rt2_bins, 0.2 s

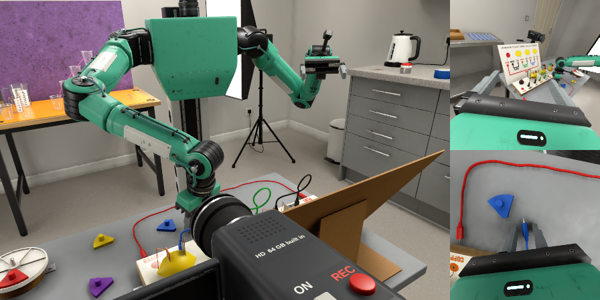R 645 -159 16, -22 -14 -97, -53 85 0, 32. L 475 323 339, 85 -49 -18, -50 -86 -2, 110. Camera 1319 -284 507, -88 28 -38, 32 95 -3

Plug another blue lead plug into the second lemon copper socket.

0 128 128 128 128 128 128 254 128 128 128 128 128 128 0
